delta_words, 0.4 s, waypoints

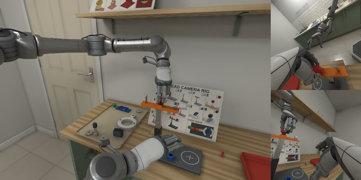R 91 400 417, 49 66 57, 76 -64 10, 104, tips 9 -10 133, 25 112 135, 6 113 135, -11 113 131. L 114 314 649, 0 100 -1, 0 1 100, 25, tips 15 -31 134, 26 -72 136, 7 -72 135, -11 -45 61. Base. Camera 624, 0 38 92, 100 1 0

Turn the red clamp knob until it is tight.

R right 0t500500500i500500500m500500500r500500500 L right 1 up 1 cw 17 close 15t502472490i498517495m499515494r500500499 B500500500
